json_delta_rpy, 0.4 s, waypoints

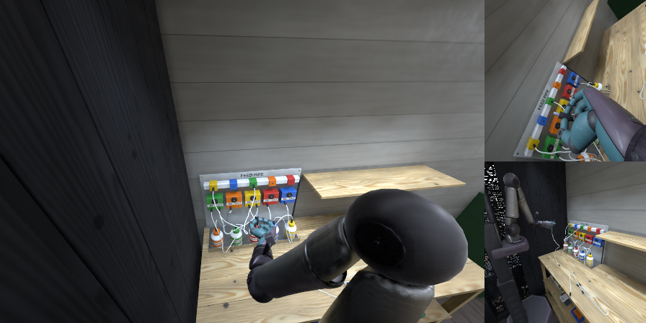R 475 31 511, 93 36 -7, 34 -91 -23, 1, tips 18 35 106, 18 57 108, 6 44 63, -10 42 56, -22 41 51. Base. Camera 32 142 1011, 87 -11 -47, -13 -99 0

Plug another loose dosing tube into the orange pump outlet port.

{"arm": {"position": {"x": -0.4, "y": -1.9, "z": -0.5}, "rotation": {"roll": -0.3, "pitch": -0.2, "yaw": 0.0}, "grip": 0.00, "thumb": {"thumb_x": 2.9, "thumb_y": 19.9, "thumb_z": -12.1}, "index": {"index_x": 4.6, "index_y": -19.8, "index_z": -13.4}, "middle": {"middle_x": 0.0, "middle_y": 0.0, "middle_z": -0.1}, "ring": {"ring_x": -0.1, "ring_y": 0.2, "ring_z": -0.2}, "little": {"little_x": 0.4, "little_y": 0.0, "little_z": -0.1}}, "base": {"forward": 0.9, "left": 0.1, "turn_left": -0.1}}
